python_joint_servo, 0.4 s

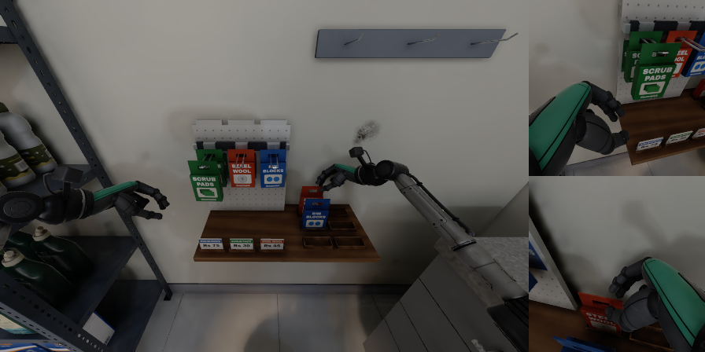R joints 57 36 -30 74 68 -54 25, 699 -202 139, 10 62 -78, 99 -7 7, 19, tips 14 30 124, 23 65 125, 7 64 125, -10 41 66, -21 39 60. L joints 14 46 14 117 72 -67 30, 521 270 192, 13 -64 -76, -99 -8 -10, 20, tips 15 -29 125, 23 -65 126, 7 -65 125, -10 -40 66, -21 -39 60. Torso joints 198. Base. Head 0 22. Camera 175 0 515, 84 0 -54, 0 -100 0
right.servo_j([0.990, 0.625, -0.517, 1.288, 1.183, -0.938, 0.440])
right.gripper.move(0.019)
right.move_thumb(0.014, 0.030, 0.124)
right.move_index(0.023, 0.065, 0.125)
right.move_middle(0.007, 0.064, 0.125)
right.move_ring(-0.010, 0.041, 0.066)
right.move_little(-0.021, 0.039, 0.060)
left.servo_j([0.244, 0.797, 0.237, 2.041, 1.258, -1.173, 0.531])
left.gripper.move(0.020)
left.move_thumb(0.015, -0.029, 0.125)
left.move_index(0.023, -0.065, 0.126)
left.move_middle(0.007, -0.065, 0.125)
left.move_ring(-0.010, -0.040, 0.066)
left.move_little(-0.021, -0.039, 0.060)
torso.move(0.198)
base.move(0.000, 0.000, 0.000)
head.move(0.001, 0.386)

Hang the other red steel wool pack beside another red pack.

right.servo_j([0.978, 0.619, -0.519, 1.278, 1.181, -0.921, 0.426])
right.gripper.move(0.015)
right.move_thumb(0.015, 0.033, 0.124)
right.move_index(0.023, 0.061, 0.125)
right.move_middle(0.007, 0.060, 0.125)
right.move_ring(-0.010, 0.041, 0.065)
right.move_little(-0.022, 0.039, 0.059)
left.move_thumb(0.015, -0.030, 0.125)
left.move_middle(0.007, -0.064, 0.125)
